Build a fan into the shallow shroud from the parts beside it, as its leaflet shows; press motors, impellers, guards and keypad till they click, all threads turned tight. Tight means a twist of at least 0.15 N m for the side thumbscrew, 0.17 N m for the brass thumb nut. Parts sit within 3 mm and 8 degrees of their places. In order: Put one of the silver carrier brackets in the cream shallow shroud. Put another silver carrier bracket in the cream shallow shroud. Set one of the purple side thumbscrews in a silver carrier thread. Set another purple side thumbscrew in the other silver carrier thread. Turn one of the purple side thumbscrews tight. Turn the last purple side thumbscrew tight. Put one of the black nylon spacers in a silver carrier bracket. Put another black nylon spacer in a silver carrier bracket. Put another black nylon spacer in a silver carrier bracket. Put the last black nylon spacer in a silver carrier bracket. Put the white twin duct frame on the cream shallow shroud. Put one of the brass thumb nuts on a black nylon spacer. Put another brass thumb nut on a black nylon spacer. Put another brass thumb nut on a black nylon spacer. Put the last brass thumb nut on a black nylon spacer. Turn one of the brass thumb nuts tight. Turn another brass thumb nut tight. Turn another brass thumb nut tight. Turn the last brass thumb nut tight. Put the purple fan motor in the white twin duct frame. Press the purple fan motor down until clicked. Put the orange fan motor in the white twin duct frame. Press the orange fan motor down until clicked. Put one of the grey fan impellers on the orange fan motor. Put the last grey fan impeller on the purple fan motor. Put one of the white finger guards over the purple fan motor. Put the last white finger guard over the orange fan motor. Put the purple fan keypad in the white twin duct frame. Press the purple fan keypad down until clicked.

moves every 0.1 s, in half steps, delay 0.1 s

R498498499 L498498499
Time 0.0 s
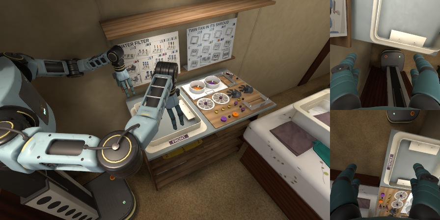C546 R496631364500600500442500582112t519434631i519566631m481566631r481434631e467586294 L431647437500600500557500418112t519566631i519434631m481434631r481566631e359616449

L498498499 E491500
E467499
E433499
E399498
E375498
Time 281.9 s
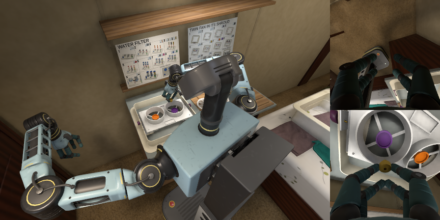C546 R492676444479596516435499424018t518483630i519517631m481506627r481494627e580613434 L381667346518598502491500600033t518525631i519475631m481475631r481525631e413617281

R339514472505460507500
R342520471505460507500
R352524474507464508500
R366532477506468510500
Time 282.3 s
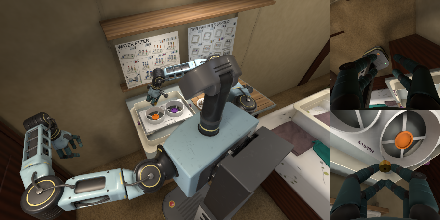C546 R465679439473596512455499411018t518483630i519517631m481506627r481494627e556616432 L380667346518598502491500600033t518525631i519475631m481475631r481525631e413617280

R395540482505476507500
R430548487504484506500
R462544494
R486528497
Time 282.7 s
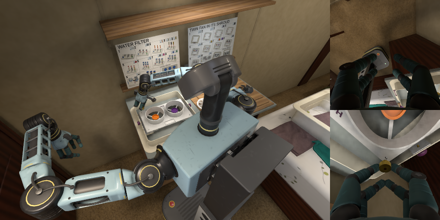C546 R445685436469594510469499405018t518483630i519517631m481506627r481494627e539623425 L380667346518598502491500600033t518525631i519475631m481475631r481525631e413617280

hold
hold
hold
hold
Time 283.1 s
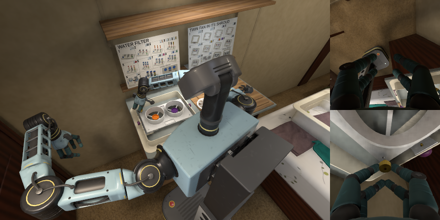C546 R443689435467594510470500404018t518483630i519517631m481506627r481494627e537625424 L381667346518598502491500600033t518525631i519475631m481475631r481525631e413617280

hold
R504498502
hold
hold
R504498500
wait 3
R503506499
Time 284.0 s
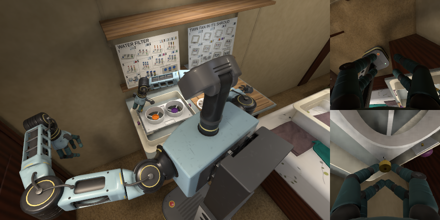C546 R443689436467594510470500404018t518483630i519517631m481506627r481494627e537625424 L380667346518598502491500600033t518525631i519475631m481475631r481525631e413617280

R503514499
R501518498
R502516501t500509497m500496498r500504498
R502512501
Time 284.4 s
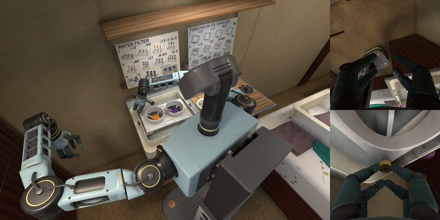C546 R443691436467594510470500404018t518483630i519517631m481506627r481494627e537626424 L380667346518598502491500600033t518525631i519475631m481475631r481525631e413617280

R503510499
hold
hold
hold
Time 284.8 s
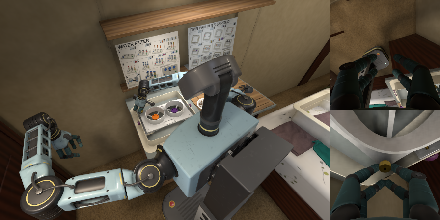C546 R443693436467594510470500404018t518483631i519517631m481506627r481494627e537627424 L380667346518598502491500600033t518525631i519475631m481475631r481525631e413617280

R504500500500504500500
R504500502498512499500e492492494 Le498500504
R505500503498532499500
R506500505499552497500t500507498i500488496m500498499r500502499
R506500505499568497500t500502500i500496499m500499500r500501500
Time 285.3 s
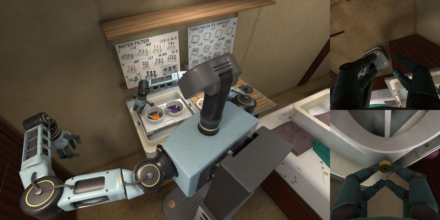C546 R443693436469594513460499408018t518483631i519517631m481506627r481494627e536626423 L380667346518598502491500600033t518525631i519475631m481475631r481525631e413617280

R508500506499572497500t500499500i500501500m500501500r500499500
R506500505498556499500t500497500i500503500m500503500r500497500
R505500503498536499500t500495500i500505500m500505500r500495500
R504498500500518500500t500494500i500505500m500511502r500489502
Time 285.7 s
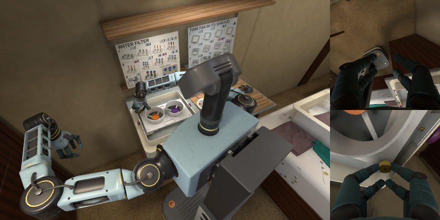C546 R444693437477595522430499429023t518481631i519520631m481508627r481492627e532624421 L380667346518598502491500600033t518525631i519475631m481475631r481525631e413617280

R504498500500510500500t500497500i500503500m500512503r500489503
R504498500500502500500m500510503r500490503
R503498499500498500500m500506502
Rm500504501r500496501
